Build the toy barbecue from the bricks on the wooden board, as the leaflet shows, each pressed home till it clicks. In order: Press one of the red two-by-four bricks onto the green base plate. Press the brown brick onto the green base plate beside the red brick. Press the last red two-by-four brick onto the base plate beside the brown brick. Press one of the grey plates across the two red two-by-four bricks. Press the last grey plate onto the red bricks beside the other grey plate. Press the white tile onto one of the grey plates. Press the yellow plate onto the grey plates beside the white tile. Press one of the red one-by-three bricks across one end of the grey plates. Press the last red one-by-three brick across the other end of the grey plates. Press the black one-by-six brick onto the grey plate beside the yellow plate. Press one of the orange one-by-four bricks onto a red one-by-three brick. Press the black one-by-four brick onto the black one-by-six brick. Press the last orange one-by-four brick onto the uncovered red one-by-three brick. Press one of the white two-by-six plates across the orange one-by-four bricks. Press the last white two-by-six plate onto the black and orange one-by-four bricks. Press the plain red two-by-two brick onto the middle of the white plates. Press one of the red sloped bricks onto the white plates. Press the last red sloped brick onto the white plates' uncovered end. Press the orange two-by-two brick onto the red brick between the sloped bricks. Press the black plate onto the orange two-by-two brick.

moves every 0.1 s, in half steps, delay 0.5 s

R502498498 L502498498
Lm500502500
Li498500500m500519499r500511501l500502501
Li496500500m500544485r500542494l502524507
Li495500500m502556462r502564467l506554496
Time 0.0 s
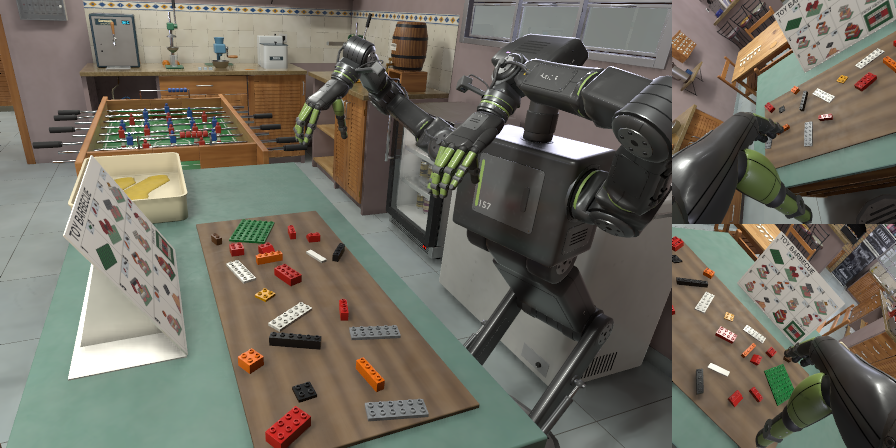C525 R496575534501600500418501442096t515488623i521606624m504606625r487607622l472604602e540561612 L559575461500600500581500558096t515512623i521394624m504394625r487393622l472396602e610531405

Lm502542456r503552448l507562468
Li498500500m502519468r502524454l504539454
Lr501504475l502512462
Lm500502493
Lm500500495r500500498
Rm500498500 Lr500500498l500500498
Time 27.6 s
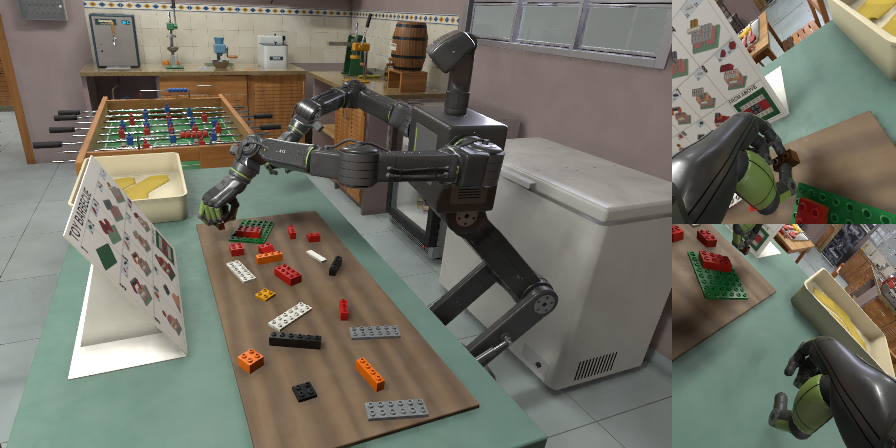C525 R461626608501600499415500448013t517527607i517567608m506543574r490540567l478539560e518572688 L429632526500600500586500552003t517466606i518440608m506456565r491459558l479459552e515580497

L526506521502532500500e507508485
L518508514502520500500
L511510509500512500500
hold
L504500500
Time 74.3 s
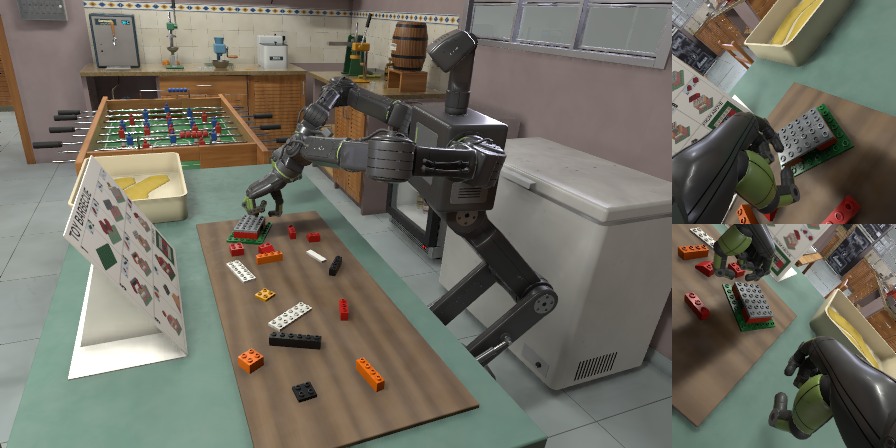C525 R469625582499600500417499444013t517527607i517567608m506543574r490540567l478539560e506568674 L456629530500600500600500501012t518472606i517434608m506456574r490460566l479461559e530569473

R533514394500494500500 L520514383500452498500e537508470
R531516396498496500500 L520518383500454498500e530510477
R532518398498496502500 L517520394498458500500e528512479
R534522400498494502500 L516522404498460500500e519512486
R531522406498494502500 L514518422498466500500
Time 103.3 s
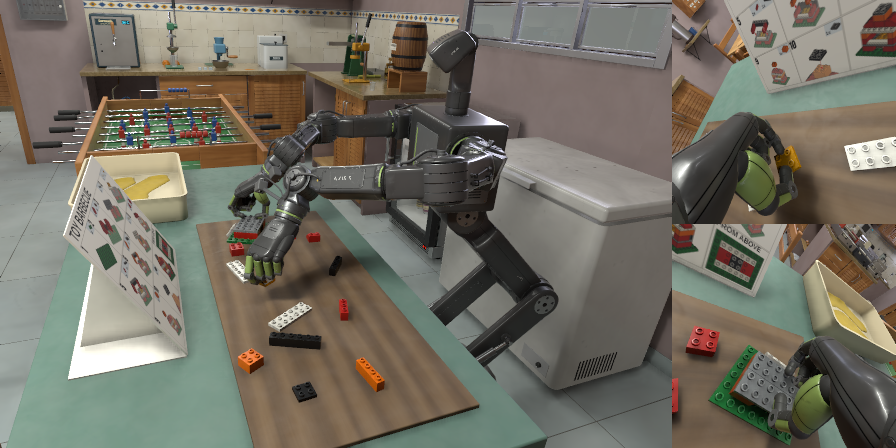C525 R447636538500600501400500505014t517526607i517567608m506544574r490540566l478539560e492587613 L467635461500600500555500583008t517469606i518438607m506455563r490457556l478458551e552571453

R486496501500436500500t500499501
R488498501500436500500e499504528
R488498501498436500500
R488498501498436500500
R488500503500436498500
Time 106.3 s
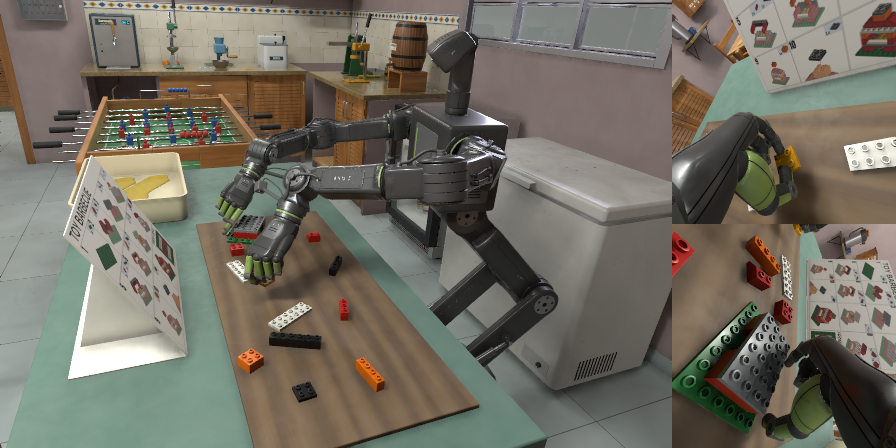C525 R433641539455589501494498400047t515505622i515589623m506544574r490540566l478539560e491596629 L467635461500600500555500583008t517469606i518438607m506455563r490457556l478458551e552571453

Lm500501502r500501502l501501502
Rt500502498i500496495 Lm500501503r500501503
R502502504t502508491i501488484 Ll501501502
R504502504t502512484i501489485
R504500502t503511487i501494492
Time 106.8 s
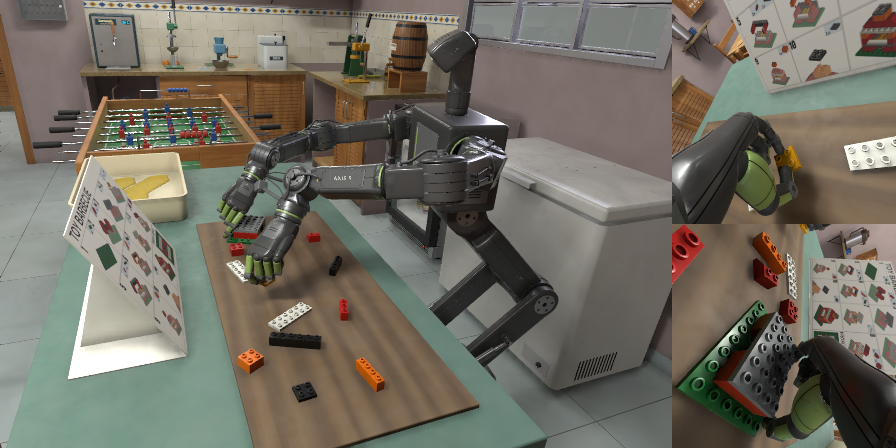C525 R434642539454589501494498400047t515504622i515589623m506544574r490540566l478539560e491597629 L467635461500600500555500583008t517469607i518438607m506455563r490457556l478458551e552571453

Rt500502498i500500501l501500499
Rt500504498i501496498m500500497r500500498l501500498
Rt499499499i499502500m500500501r500500501l501500500
Rt500501498i499500500m500499500r500500499
Rt501500497i500501499m500500502r500500501l500500501
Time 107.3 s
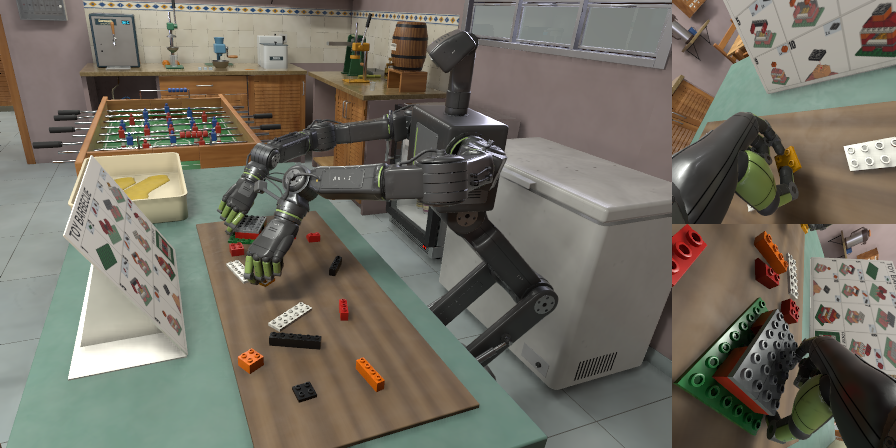C525 R434643539454589501494498400034t515512615i516578610m506544574r490540566l478539560e491598629 L467635461500600500555500583008t517470606i518438607m506456566r490458559l479460553e552571453

R500494502t500499500i501496498
R498488502500500502500t500502500i501494497m500500498r500500499l500500499
R494480501t500501499i500500499m499500500r500500501l500500501
R490474503i500502501m500500501l500500501
R494472503m500500501r500500501l500500501
R502470502i500501501
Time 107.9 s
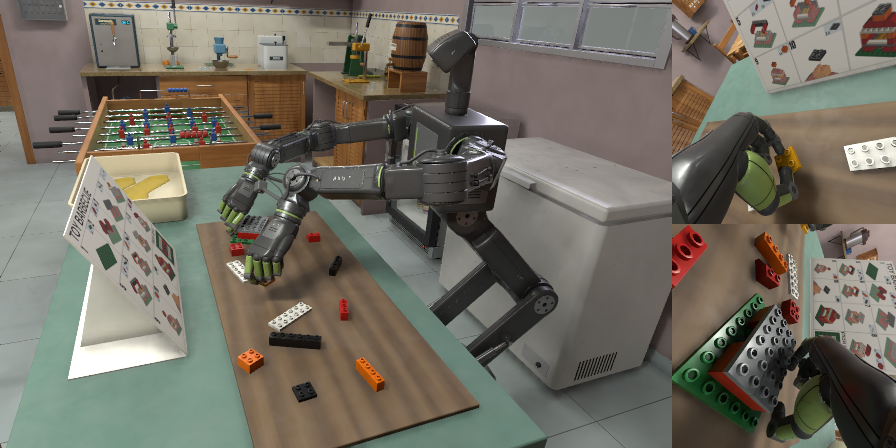C525 R434643539454589501494498400028t516517608i516576608m506543574r490540566l479539559e491598629 L467635461500600500555500583008t517470606i518438607m506456566r490458559l479460553e552571453

R511458505499504494500
R519450512496512484500
R535456523493526471500
R547472531492536459500
R552480535487540453500e501486532
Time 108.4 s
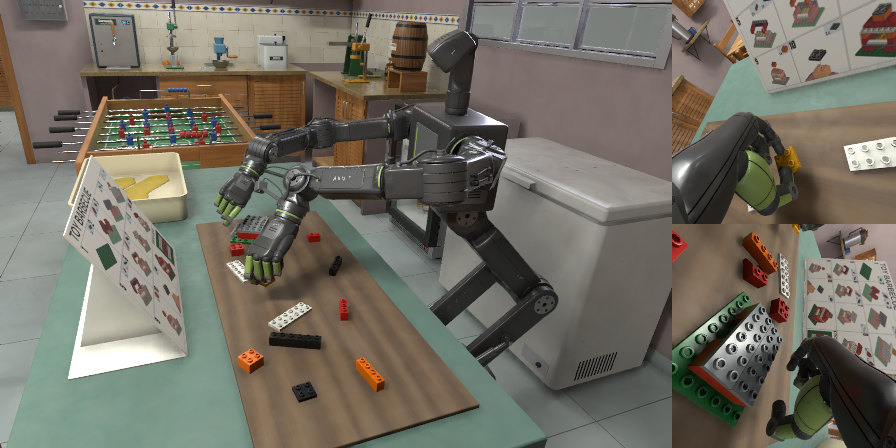C525 R432638539454589501494498400027t516518606i517575608m506544574r490540566l479539560e491595629 L467635461500600500555500583008t517470606i518438607m506456566r490458559l479460553e552571453

R554488537483540453500
R556492538479540456500
R554496539476538458500
R554498539472538459500
R556502538470540461500
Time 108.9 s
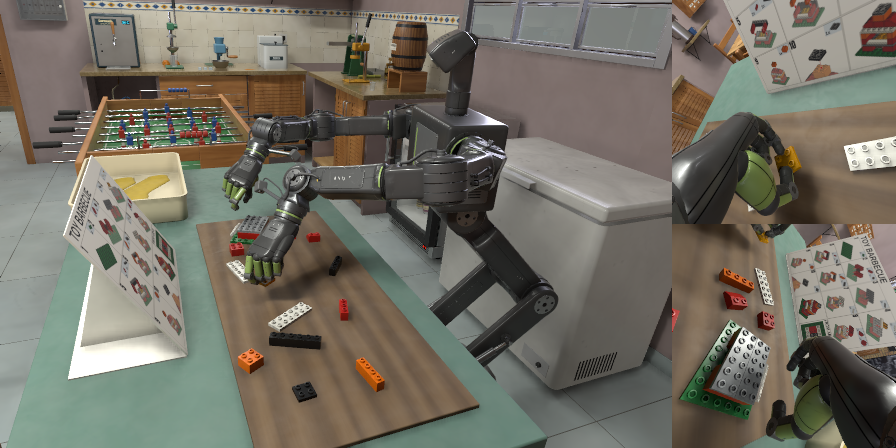C525 R441628544478598504472497404027t516518606i516575608m506544574r490540566l479539560e491590632 L467635461500600500555500583008t517470606i518438607m506456566r490458559l479460553e552571453

R556506540468540463500
R559510542464540465500
R559516542461540470500
R558522540459538472500
R556528536459536476500
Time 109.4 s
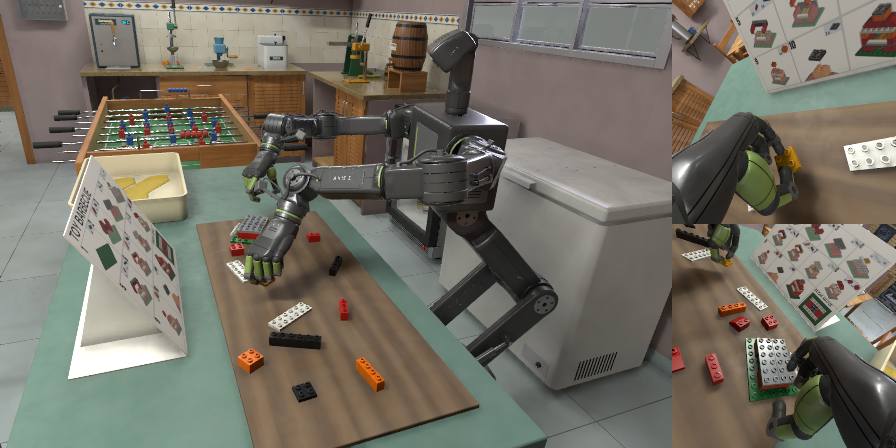C525 R457627554517597482437497422027t516518606i516575608m506544574r490540566l479539560e493594649 L467635461500600500555500583008t517470606i518438607m506456566r490458559l479460553e552571453

R552534533464534482500
R536544522477522488500e550528541
R519550510487508493500
R506542501
R502526500
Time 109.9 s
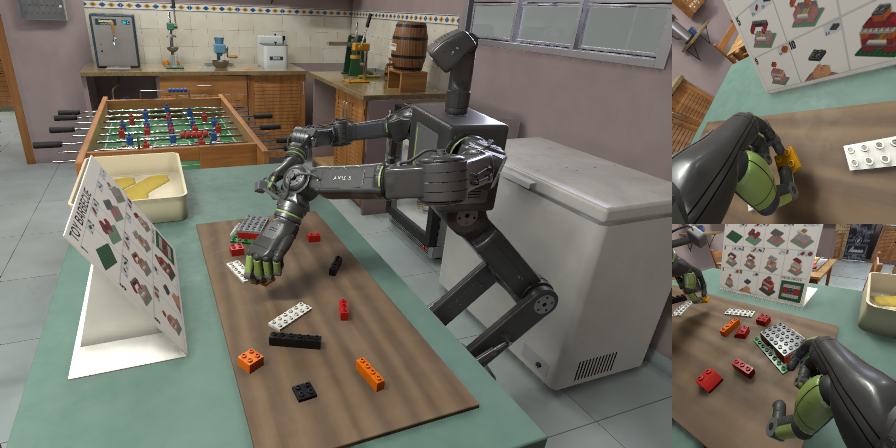C525 R473630564529576442412497452027t516518606i516575608m506544574r490540566l479539560e507605672 L467635461500600500555500583008t517470606i518438607m506456566r490458559l479460553e552571453

R502512500
R502506502
hold
hold
hold
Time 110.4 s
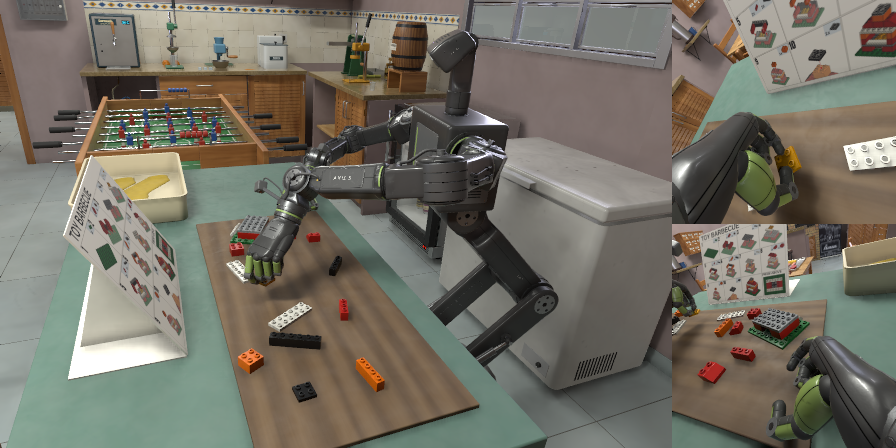C525 R480641567526563427406498465027t516518606i516575608m506544574r490540566l479539560e519613682 L467635461500600500555500583008t517470606i518438607m506456566r490458559l479460553e552571453

R502488502500502500500t500504500i500496500
R502476502
R500464500t500502500i500499499
R496460496502496502500t500502500i500497499m500500499r500500499l500500499
R480464486511484505500t501501500i500499500m500500501r500500499
R463472474521472508500t500500499i500497500m500500499
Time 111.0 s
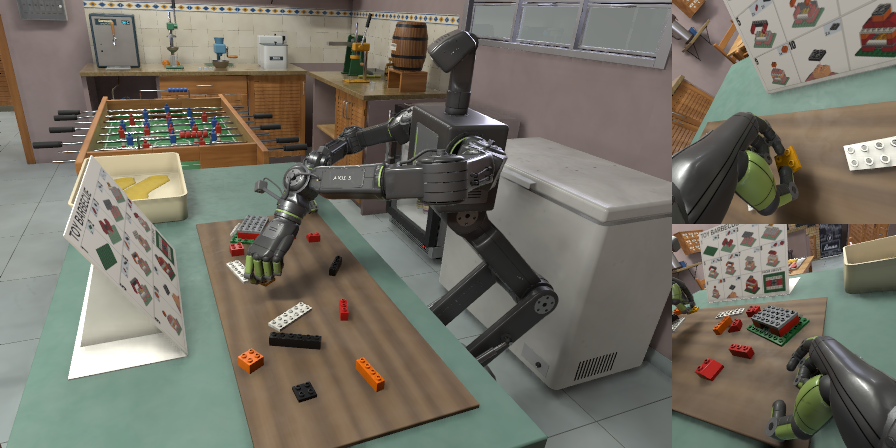C525 R480642567526563427406498465027t516518606i516575608m506544574r490540566l479539560e519614682 L467635461500600500555500583008t517470606i518438607m506456566r490458559l479460553e552571453

R448476463528462513500t501501500i500500501m500500501r500500501
R439480456530454519500r500500501
R439482454531450523500i500501500
R441486456529452527500
R443492456525452530500
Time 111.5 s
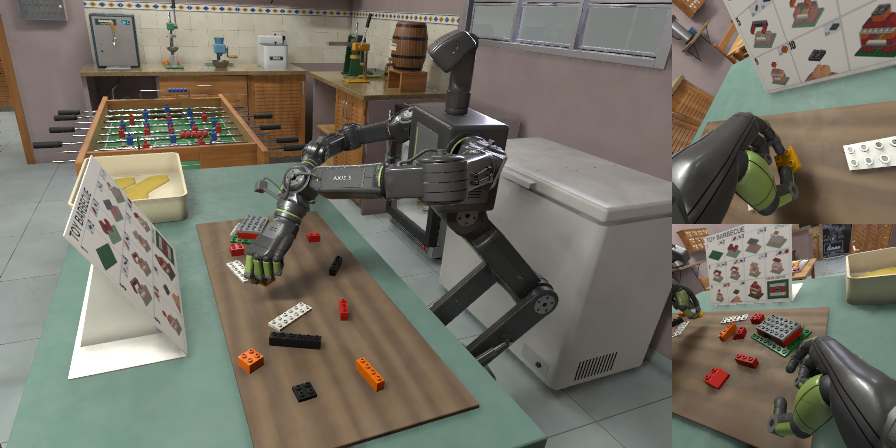C525 R478635566528566431408498461020t516522606i517571607m506544574r490540566l478539559e515610680 L467635461500600500555500583008t517470606i518438607m506456566r490458559l479460553e552571453

R443496458523452532500
R441500458520452534500
R442504460516452537500
R446506463514456535500
R453508469509460533500
